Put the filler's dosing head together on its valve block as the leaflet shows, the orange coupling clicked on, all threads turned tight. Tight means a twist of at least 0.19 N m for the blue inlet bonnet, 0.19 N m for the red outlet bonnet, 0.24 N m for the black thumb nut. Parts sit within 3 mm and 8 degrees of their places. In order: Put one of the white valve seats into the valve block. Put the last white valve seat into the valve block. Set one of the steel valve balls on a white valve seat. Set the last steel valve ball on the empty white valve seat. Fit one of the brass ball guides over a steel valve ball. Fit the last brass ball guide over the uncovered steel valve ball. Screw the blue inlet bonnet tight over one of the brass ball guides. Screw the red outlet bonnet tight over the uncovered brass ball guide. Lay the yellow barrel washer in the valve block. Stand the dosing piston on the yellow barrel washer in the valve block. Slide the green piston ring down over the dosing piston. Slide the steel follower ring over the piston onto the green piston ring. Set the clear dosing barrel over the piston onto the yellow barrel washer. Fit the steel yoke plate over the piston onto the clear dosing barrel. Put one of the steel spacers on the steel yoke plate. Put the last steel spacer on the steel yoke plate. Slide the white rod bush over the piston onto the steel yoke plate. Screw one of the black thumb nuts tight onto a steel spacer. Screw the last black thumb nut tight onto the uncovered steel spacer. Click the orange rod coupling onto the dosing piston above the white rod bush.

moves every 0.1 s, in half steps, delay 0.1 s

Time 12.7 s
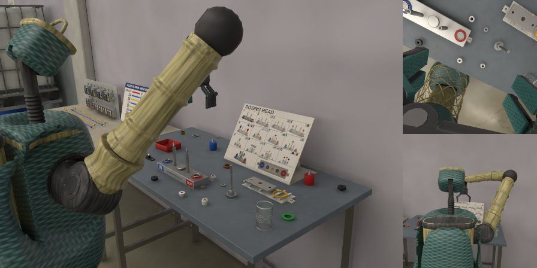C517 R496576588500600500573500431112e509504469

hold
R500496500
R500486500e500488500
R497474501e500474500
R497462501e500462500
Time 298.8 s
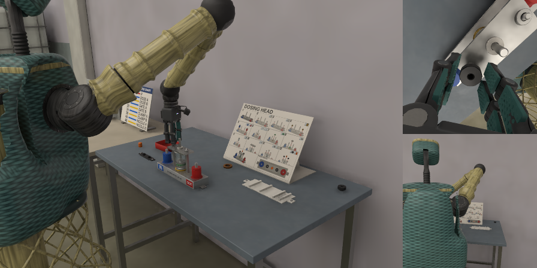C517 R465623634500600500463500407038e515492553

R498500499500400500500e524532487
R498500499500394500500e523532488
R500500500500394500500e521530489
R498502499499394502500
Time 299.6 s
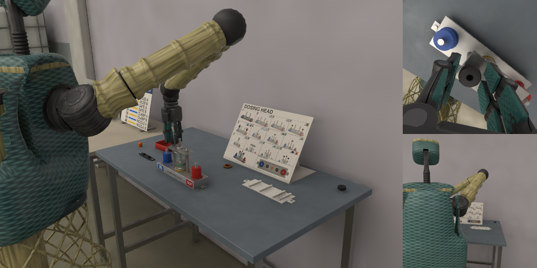C517 R465623634500600500593500462038e523504548

R497500501500394500500
R498500499500394500500e511524493
R500498500500394500500
R500500500500394500500e510520495
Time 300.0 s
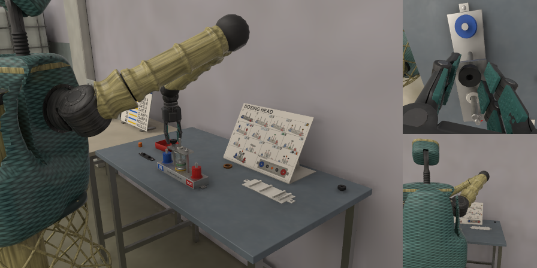C517 R465623634500600500592500539038e525508547

R499500502499394502500
R497500501499396502500e510520495
R498500499500396500500
R498500499500394500500e509516493
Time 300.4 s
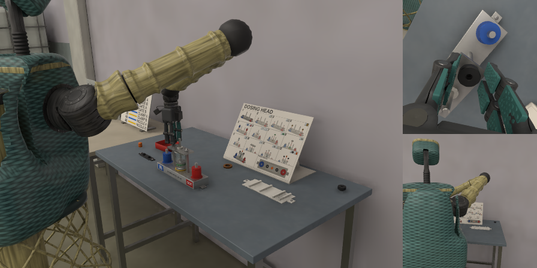C517 R465623634500600500537500593038e527512546

R500500500500394500500
R500500500500396500500e509518493
R499500502500398500500
R498500499499398502500e507516497
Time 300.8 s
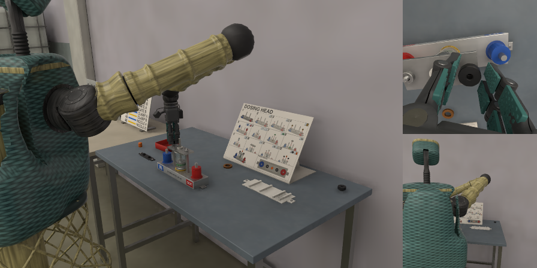C517 R465623634500600500461500592038e529515545

R498500499499400502500
R500500500500400500500e508516495
R499498502500398500500
R500500500499400502500e505514496
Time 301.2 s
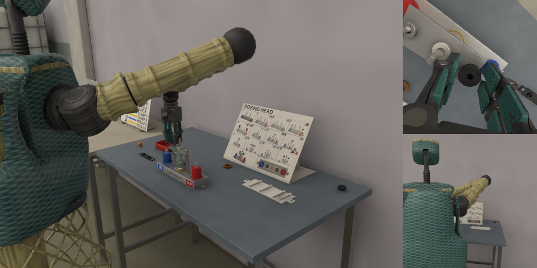C517 R465623634500600500409500541038e530518545

R497500501499408502500
R498500499500440500500
R499498502500472500500
hold
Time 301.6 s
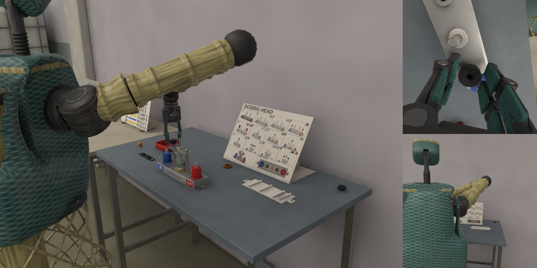C517 R465623634500600500400500495038e530519544

hold
R500500500500500500485
hold
hold
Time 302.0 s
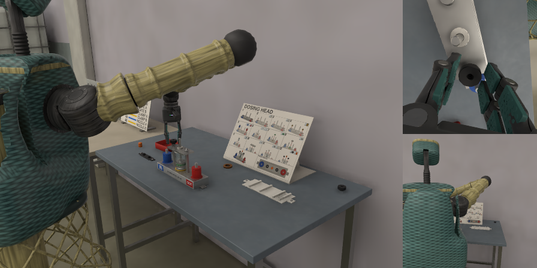C517 R465623634500600499400500494034e530519544

hold
hold
R498500499501528498494e504506498
R498500499501570498500
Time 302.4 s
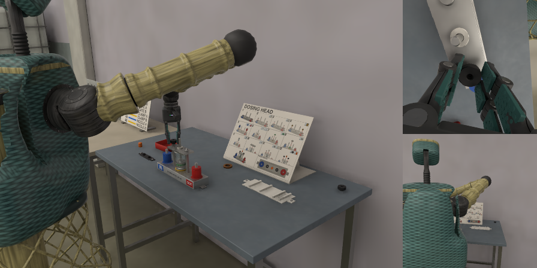C517 R465623634500600500400500502029e530520544

R500500500501596498500
R500500500501604498500e495486501
R498498499501604498500
R498498499501604498500e493486503
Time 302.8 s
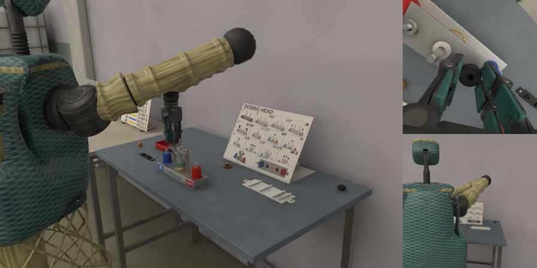C517 R465623634499600500427499569029e529517544

R498498499499604497500e495488504
R497498501499604497500
R499498502498604499500e493484508
R499498502498604499500
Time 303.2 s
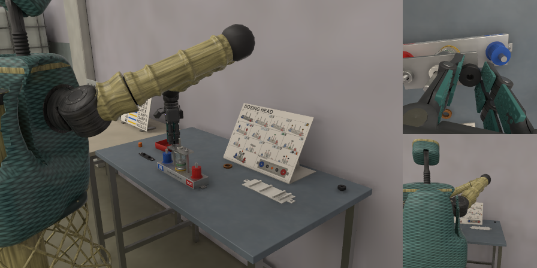C517 R465623634500600500496500600029e528514545

R499498502498604499500e493484508
R499498502498604499500
R499498502498604499500e491484507
R499498502498604499500e491486507
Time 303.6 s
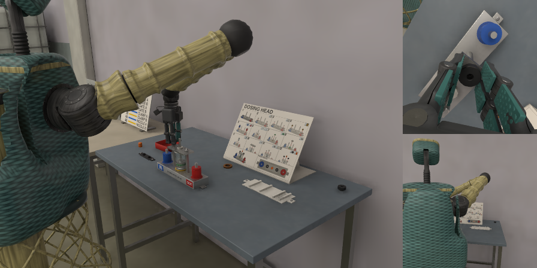C517 R465623634500600500567500574029e527511546

R499498502498606499500e491484507
R499498502498604499500
R499498502498604499500e489480510
R499498502498606499500
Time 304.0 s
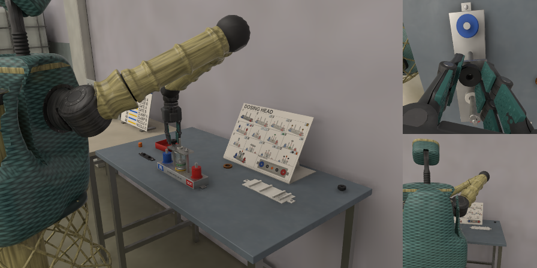C517 R465623634500600500600500506029e525507547

R499498502500606500500e489478507
R499496502501604498500e487478506
R501496503501602498500e487480506
R501496503500604500500
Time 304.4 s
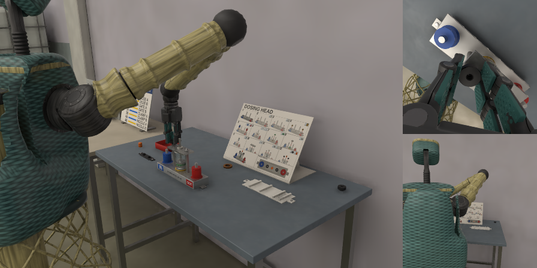C517 R465623634499600500575501434029e522503549

R501496503499604497500e484474511
R501496503499604497500
R501496503501604498500e479468511
R501496503499604497500e478468513
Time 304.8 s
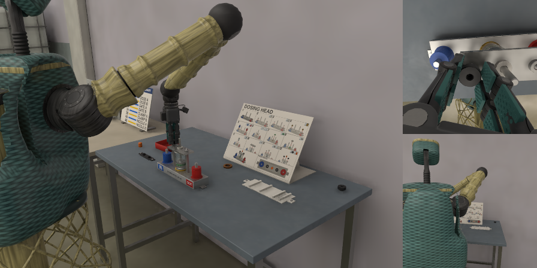C517 R465624634499600500508500400029e518497551

R502496501499604497500
R502496501499590497500e477468512
R502496501498550499500
hold
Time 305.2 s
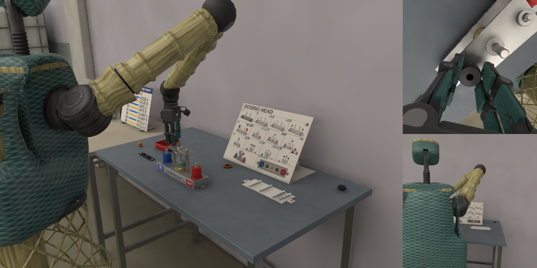C517 R465624634500600500450500414029e515492553

hold
R502496501500504500500
R502496501500508500500
hold
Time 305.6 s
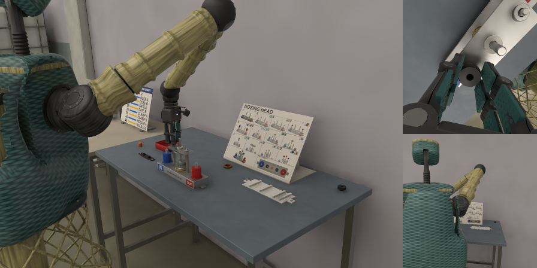C517 R465624634500600500447500415029e515492553

hold
R502496501498500499510
hold
hold
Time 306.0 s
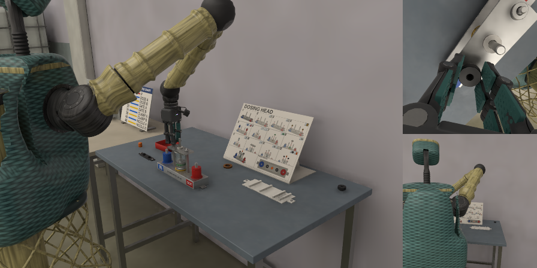C517 R465623634500600500445500416033e514491553

hold
R498500499500496500500
R497500501500482500500
R499502502500464500500
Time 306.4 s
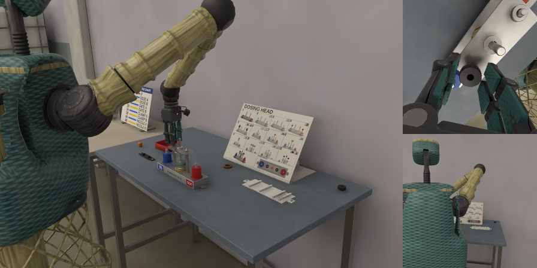C517 R465623634500600500450500413039e514491553

R500502500500434500500e520526491
R500500500500408500500
R498500499499396502500e524532487
R498500499500394500500
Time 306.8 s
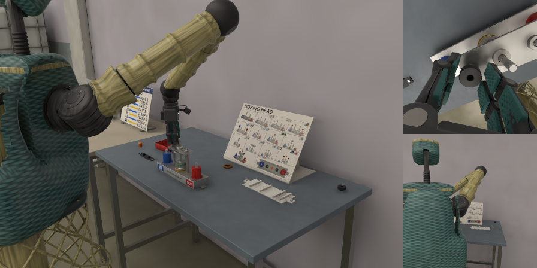C517 R465623634500600500509500400039e518497551

R498500499500394500500e519530488
R497500501500394500500
R500500500499394502500e517528491
R500500500499394502500
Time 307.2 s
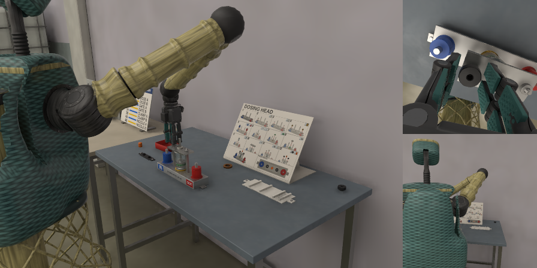C517 R465623634500600500577500437039e522502549

R500500500500394500500e514524492
R497500501500394500500
R498500499500394500500e511522493
R499500502500394500500e512522491
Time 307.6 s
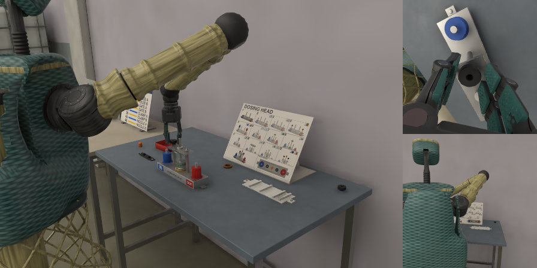C517 R465623634500600500599500511039e525507548

R500500500500394500500
R498500499499394502500e510520495
R497498501499394502500
R499500502500396500500e509518496
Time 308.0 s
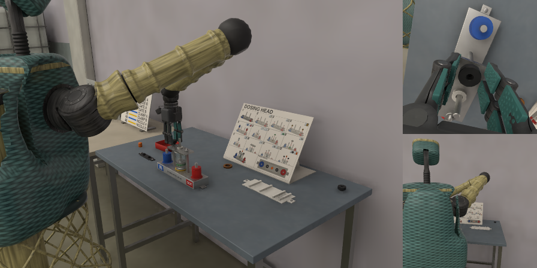C517 R465623634500600500562500578039e527511546

R500500500500396500500
R498500499500398500500e509518493
R498500499500398500500
R498500499499400502500e508516495
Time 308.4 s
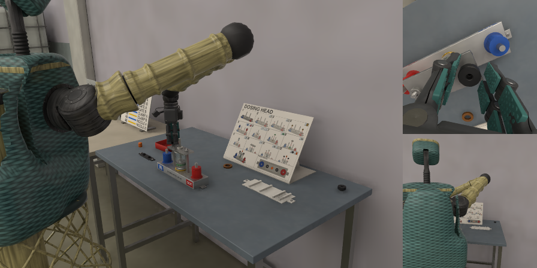C517 R465623634500600500491500600039e528514546

R499498502499398502500
R499500502500398500500e507516497
R500500500500400500500
R498500499500400500500e506514494
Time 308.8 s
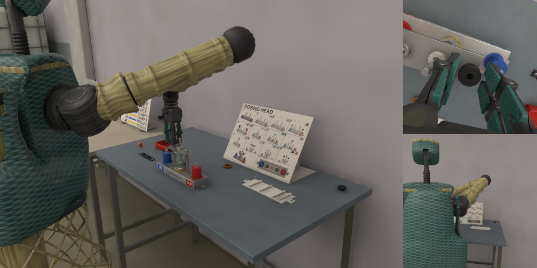C517 R465623634500600500425500566039e529517545

R500500500500400500500
R500500500499400502500e505512496
R499498502499420502500
R497500501500454500500
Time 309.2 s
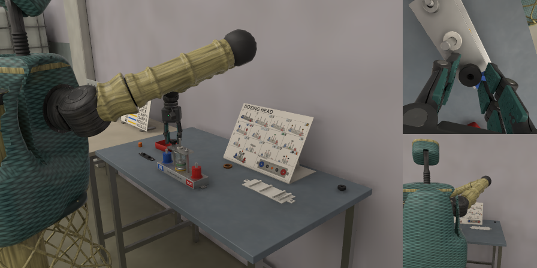C517 R465623634500600500400500508039e530519544

R497500501500482500500
hold
R500498500500500500500
R500500500500500500485
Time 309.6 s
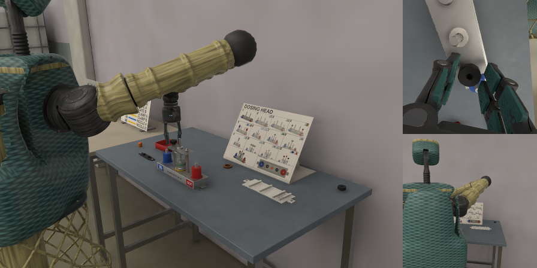C517 R465623634500600500400500495039e530519544

R500500500
hold
hold
R499498502500506500500
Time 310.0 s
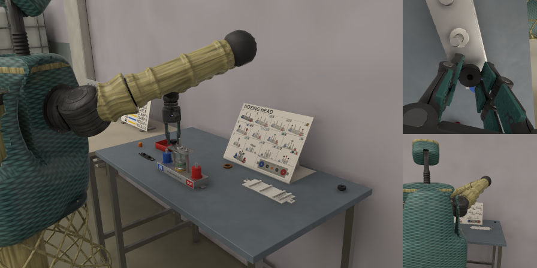C517 R465623634500600500400500494029e530519544

R499498502500542500494e501500498
R499498502501582498500
R500498500501600498500e497490501
R499498502501604498500
